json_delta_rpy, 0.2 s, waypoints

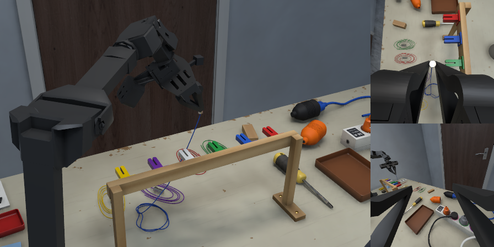R 268 -500 317, 72 69 -10, 68 -73 -10, 66. L 378 109 246, -1 -50 -87, -100 2 0, 9. Camera -404 472 739, 78 -34 -53, -39 -92 1

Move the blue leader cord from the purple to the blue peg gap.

{"right": {"position": {"x": 0.0, "y": 0.0, "z": 0.1}, "rotation": {"roll": 0.1, "pitch": 0.0, "yaw": 0.0}}, "left": {"position": {"x": 1.1, "y": -30.5, "z": 3.7}, "rotation": {"roll": 0.2, "pitch": -0.3, "yaw": -8.2}, "grip": 0.10}}
